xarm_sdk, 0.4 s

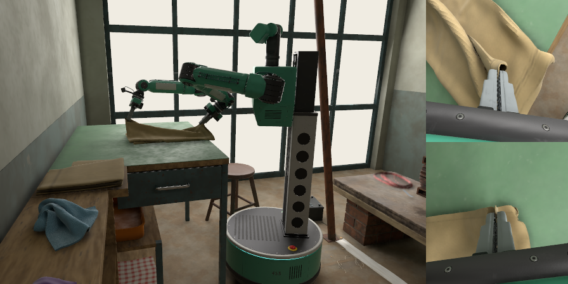R 862 -37 905, 32 36 -88, 45 -87 -19, 3. L 442 -103 875, 71 12 -69, -58 -46 -68, 2. Base. Camera 203 1714 1225, 9 -96 -25, -100 -10 1
right.set_servo_cartesian([862.1, -36.9, 905.1, -167.5, -26.2, 21.9])
right.set_gripper_position(20)
left.set_servo_cartesian([442.1, -103.0, 874.9, -135.7, -14.9, -65.3])
left.set_gripper_position(18)
base.move(0.0, 0.0, 0.0)

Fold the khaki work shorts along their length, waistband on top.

right.set_servo_cartesian([869.3, -33.6, 905.7, -167.5, -26.3, 21.9])
right.set_gripper_position(17)
left.set_servo_cartesian([426.0, -116.8, 885.5, -133.3, -14.4, -71.6])
left.set_gripper_position(0)
base.move(-0.1, -0.1, 0.0)
